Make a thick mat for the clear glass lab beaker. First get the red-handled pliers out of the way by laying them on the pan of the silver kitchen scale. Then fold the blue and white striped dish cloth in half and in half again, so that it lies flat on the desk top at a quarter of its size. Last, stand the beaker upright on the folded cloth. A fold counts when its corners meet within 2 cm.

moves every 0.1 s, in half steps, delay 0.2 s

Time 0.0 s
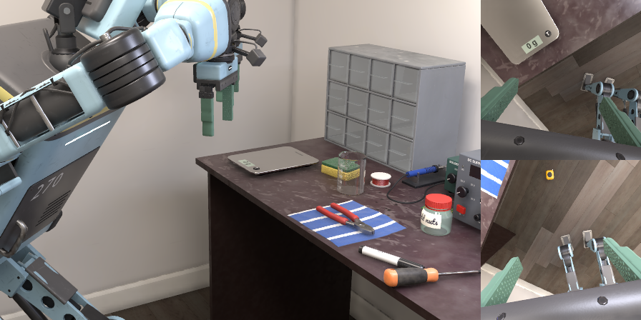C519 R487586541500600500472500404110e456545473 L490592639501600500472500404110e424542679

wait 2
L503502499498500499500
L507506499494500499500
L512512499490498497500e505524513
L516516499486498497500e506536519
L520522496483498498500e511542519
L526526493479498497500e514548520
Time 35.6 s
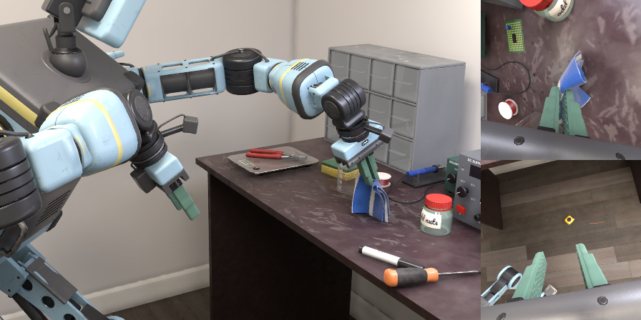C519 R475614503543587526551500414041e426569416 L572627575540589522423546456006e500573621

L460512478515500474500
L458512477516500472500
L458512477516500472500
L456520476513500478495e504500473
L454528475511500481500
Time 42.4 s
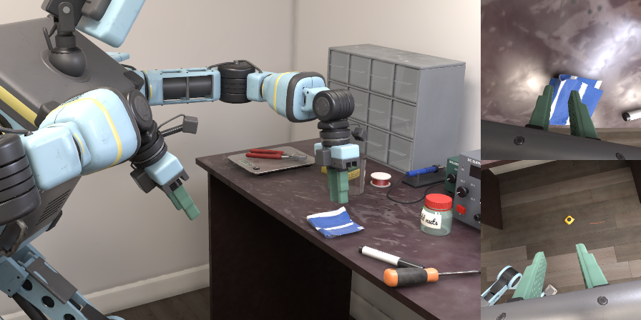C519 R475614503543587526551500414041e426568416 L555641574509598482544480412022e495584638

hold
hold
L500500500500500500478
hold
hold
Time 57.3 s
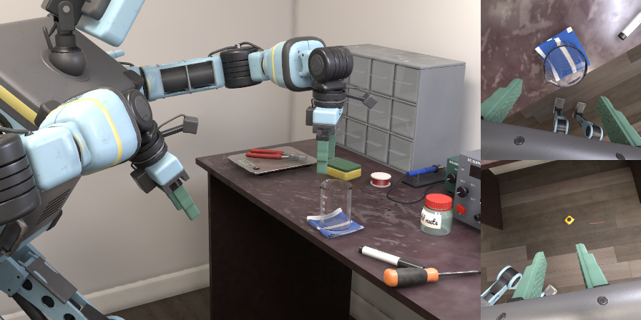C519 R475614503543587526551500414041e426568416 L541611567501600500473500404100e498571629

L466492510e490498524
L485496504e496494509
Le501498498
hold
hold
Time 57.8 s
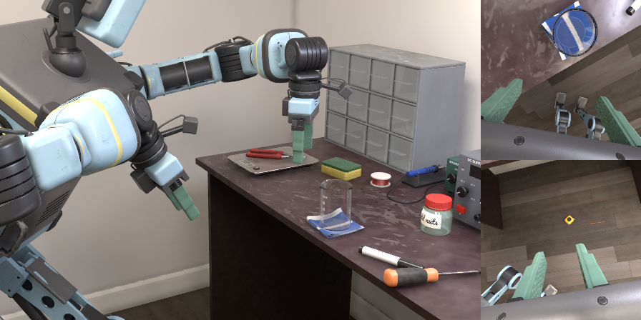C519 R475614503543587526551500414041e426568416 L532609569500600500473500404100e495569635

hold
hold
hold
hold
hold
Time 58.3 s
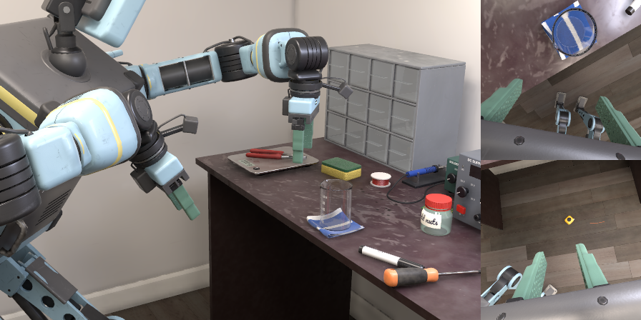C519 R475614503543587526551500414041e426568416 L532609569500600500473500404100e495569635

hold
hold
hold
hold
hold
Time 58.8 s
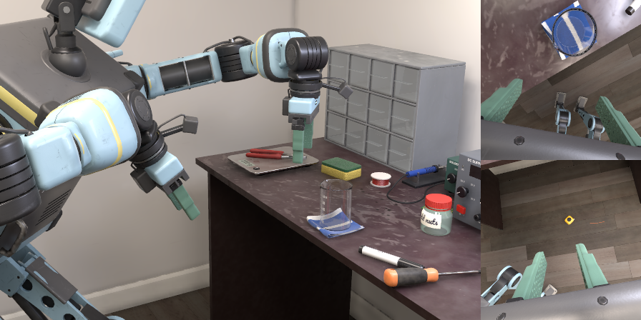C519 R475614503543587526551500414041e426568416 L532609569500600500473500404100e495569635

done
